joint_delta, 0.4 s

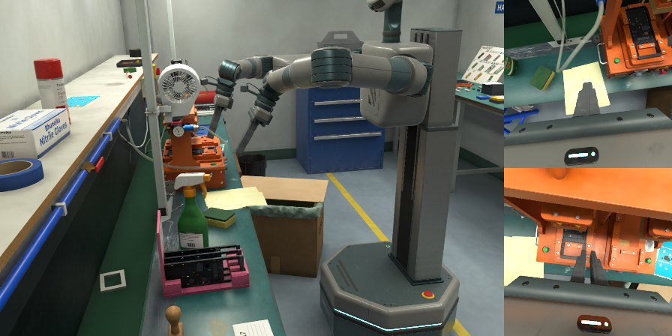R joints 88 21 -84 88 69 -88 67, 738 -75 168, 33 -1 -94, -2 -100 1, 10. L joints 105 38 -109 119 64 -71 88, 647 162 171, 50 -1 -87, 0 -100 1, 0. Torso joints 628. Base. Camera 774 1658 632, -10 -94 -33, -99 12 -3

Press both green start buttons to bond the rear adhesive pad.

R491660497614459553457496 L480430510417508503494500 B500500500
